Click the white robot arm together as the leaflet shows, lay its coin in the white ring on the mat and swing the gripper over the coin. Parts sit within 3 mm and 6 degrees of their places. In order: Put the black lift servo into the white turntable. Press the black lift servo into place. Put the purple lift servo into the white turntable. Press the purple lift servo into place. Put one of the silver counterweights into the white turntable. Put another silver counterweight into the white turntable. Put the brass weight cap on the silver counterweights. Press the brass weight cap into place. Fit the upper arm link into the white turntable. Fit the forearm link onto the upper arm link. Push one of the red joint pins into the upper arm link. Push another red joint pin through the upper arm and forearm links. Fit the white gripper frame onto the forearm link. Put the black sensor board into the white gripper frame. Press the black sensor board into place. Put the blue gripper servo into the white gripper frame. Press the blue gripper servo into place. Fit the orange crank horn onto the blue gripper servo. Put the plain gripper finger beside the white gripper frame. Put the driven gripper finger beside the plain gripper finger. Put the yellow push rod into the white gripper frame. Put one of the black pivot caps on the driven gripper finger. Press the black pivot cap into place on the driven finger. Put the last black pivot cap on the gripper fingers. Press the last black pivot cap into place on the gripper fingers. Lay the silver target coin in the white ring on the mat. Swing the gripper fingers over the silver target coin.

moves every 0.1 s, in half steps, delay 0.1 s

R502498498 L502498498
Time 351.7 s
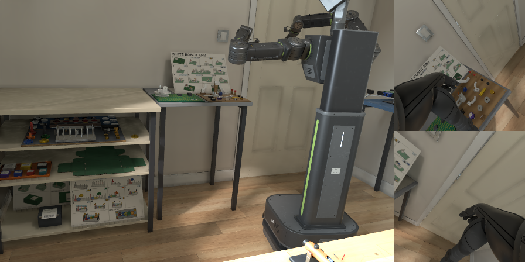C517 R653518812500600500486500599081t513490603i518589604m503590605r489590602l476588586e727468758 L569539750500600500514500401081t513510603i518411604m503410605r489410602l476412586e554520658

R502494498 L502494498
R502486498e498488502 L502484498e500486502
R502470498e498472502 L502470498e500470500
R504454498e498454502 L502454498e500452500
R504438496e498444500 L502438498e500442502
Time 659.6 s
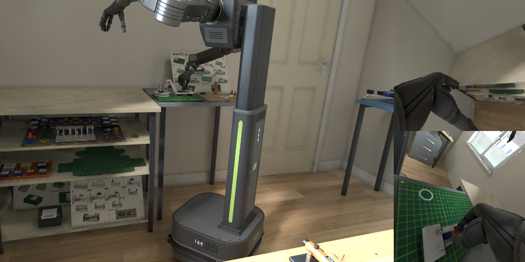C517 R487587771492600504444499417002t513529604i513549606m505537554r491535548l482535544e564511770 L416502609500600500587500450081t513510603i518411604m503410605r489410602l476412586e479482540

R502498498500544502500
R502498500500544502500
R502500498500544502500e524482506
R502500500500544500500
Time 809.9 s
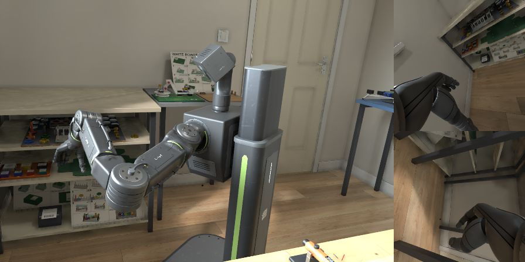C517 R557693723534577555416499554013t513521605i513557606m505537562r492533555l482532550e568657615 L405615504500600500584500446081t513510603i518411604m503410605r489410602l476412586e465593432

R502562500e500558500 L502560498e502560500
R500560500e500558500 L502560500e500558500
R500560500e500558500 L502558500e500558500
R500556500e500558498 L502556500e500558500
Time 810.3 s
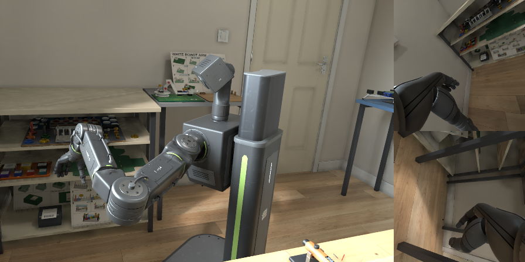C517 R557703723534577555416499554013t513521605i513557606m505537562r492533555l482532550e568666615 L405625503500600500584500446081t513510603i518411604m503410605r489410602l476412586e465603432

R502556498e500558498 L502556500e500558500
R502554498e500558498 L502554500e500558500
R500558498e500558498 L500558500e500558500
R500558500e500558500 L500556500e500558500
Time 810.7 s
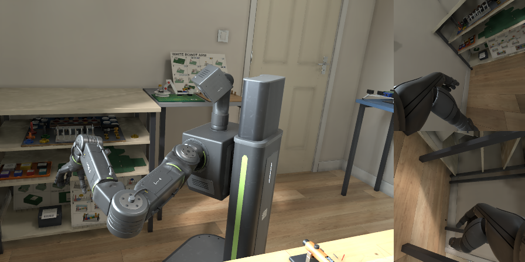C517 R557712723534577555416499554013t513521605i513557606m505537562r492533555l482532550e568675615 L405634504500600500584500446081t513510603i518411604m503410605r489410602l476412586e465612432

R500560500e500558500 L500558500e500558500
R500558500e500558500 L502558498e500558500
R500556500e500558500 L502556498e500558500
R500556500e500558500 L502556498e500558500
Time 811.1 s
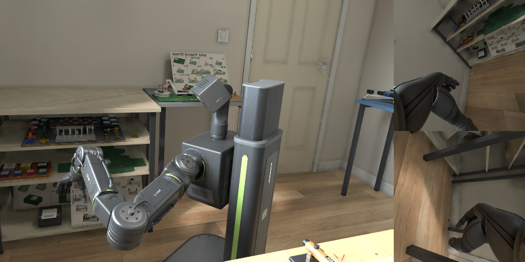C517 R557721723534577555416499554013t513521605i513557606m505537562r492533555l482532550e568684615 L405643504500600500584500446081t513510603i518411604m503410605r489410602l476412586e465621432

R502558500e500558500 L502558500e500558500
R502558500e500558500 L500558500e500558500
R502558500e500558500 L500558500e500558500
R500556500e500558500 L500556500e500558500
